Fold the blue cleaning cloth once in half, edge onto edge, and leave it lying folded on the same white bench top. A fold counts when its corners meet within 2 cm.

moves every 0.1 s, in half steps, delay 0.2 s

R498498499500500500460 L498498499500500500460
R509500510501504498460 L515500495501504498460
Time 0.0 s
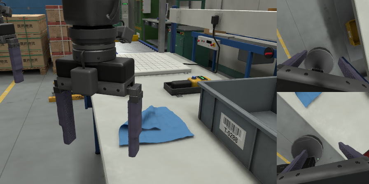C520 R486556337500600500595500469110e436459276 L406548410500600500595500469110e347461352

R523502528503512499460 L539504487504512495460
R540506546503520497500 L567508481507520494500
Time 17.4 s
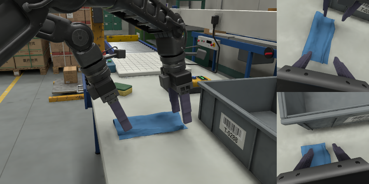C520 R536580413520598505528499404058e470489346 L493579403540591511528500404068e390493364

hold
hold
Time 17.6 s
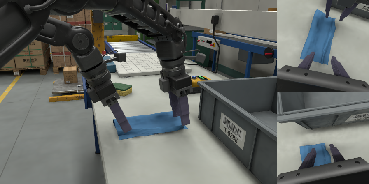C520 R536581412520598505529499404040e470490346 L493580403539591511528500404050e391494364

hold
hold
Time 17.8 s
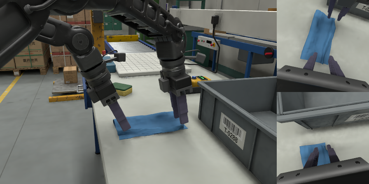C520 R535581413520598505529499404030e470490346 L493580403540591511528500404032e391494364

R498496499
hold
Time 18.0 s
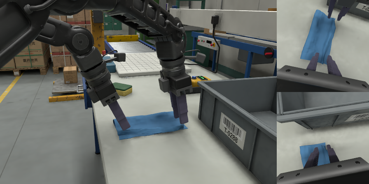C520 R535581413520598505529499404030e470490346 L493580403540591511528500404030e391494364

hold
hold
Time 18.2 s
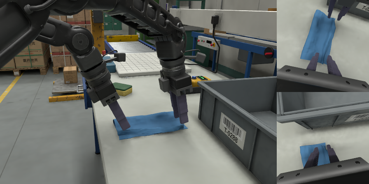C520 R536581413520598505529499404030e470490346 L493580403540591511528500404030e391494364

R499502497 L496504499
R501510498503502499500 L494510498
R503516499 L494516498
R503518499 L494516498502500501500
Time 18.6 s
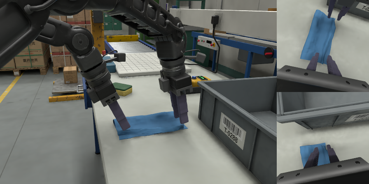C520 R536582413520598506529500404030e470490346 L493581403540591511528500404030e391494364

R501516498 L494514498
R501510498 L494508498
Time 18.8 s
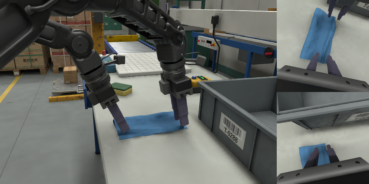C520 R536584413520598506528500404030e470491347 L492583403539591511528500404030e391494364

R499504497
L496500499
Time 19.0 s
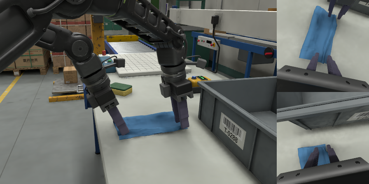C520 R537586413520598506528500404030e471491347 L492585403539591512528501404030e391494364

hold
R498498499500500500470 L499498497500500500470
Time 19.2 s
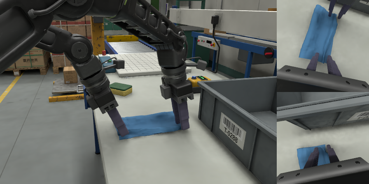C520 R537586412520598506528500404030e471491347 L492585403539591512528501404030e391494364

hold
hold
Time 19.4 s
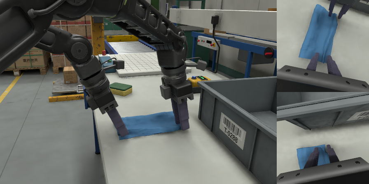C520 R537586412520598506528500404030e471491347 L492585403539591512528501404030e391494364

hold
hold
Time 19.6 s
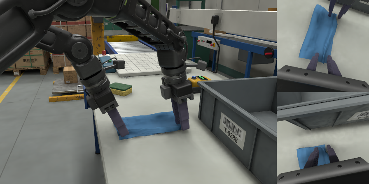C520 R537586413520598506528500404030e471492347 L492585403539591512528501404030e391495364

hold
hold
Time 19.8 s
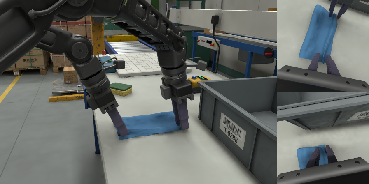C520 R537586413520598506528500404015e471492347 L492585403539591512528501404016e391495364

hold
hold
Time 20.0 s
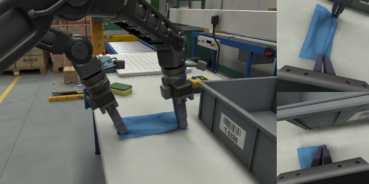C520 R537586413520598506528500404002e471492347 L492585403539591512528501404002e391494364

hold
R496480505504500500500 L496482505
R494464515508500501500 L496466511
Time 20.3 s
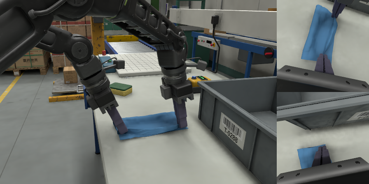C520 R537586413520598506528500404002e471492347 L492585403539591512528501404002e391494364

R492452525511498504500 L493454519498500499500
R491448535513498505500 L492452525
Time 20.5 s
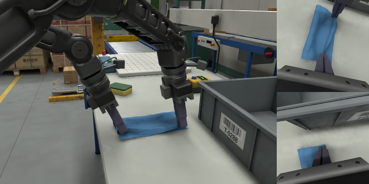C520 R537584414520598508528502404002e471490346 L492583404539591512528501404002e390494364

R487452544516500504500 L489458532
R484458552516500504500 L485464537
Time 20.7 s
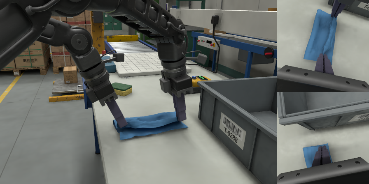C520 R536579417518598512528507404002e471489345 L491578406539591511528500404002e389493365

R481460555516500504500 L484466541
R480458550516500504500 L486462535
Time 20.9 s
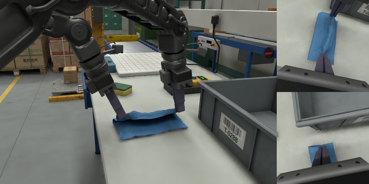C520 R535574422517597518528513405002e471490346 L490574410539591511528500404002e388493367

R488448532514500503500 L490454520
R495446507512498503500 L497448501
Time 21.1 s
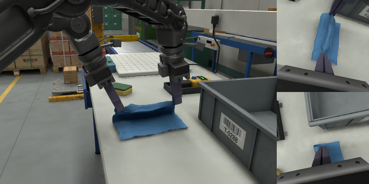C520 R533570428515596523528518406002e471490346 L489570415539591511528500404002e387494369

R502474477502498501500 L506476474
R510512457488500497500 L510512457
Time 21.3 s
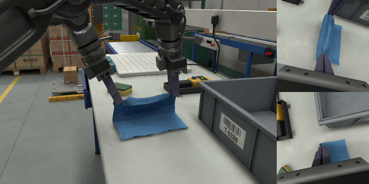C520 R532564431514595528528523407002e471488344 L488565416539591511528500404002e387493368

R511534455483502495500 L510532457
R508536462481500493500 L508532462
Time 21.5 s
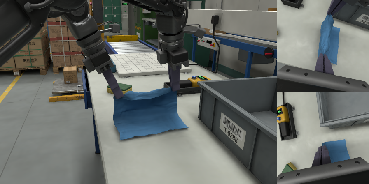C520 R533563428514595527528522407002e471488343 L489564413539591511528500404002e387492366

R505530470483500493500 L505526470
R502524477486500497500 L502518477
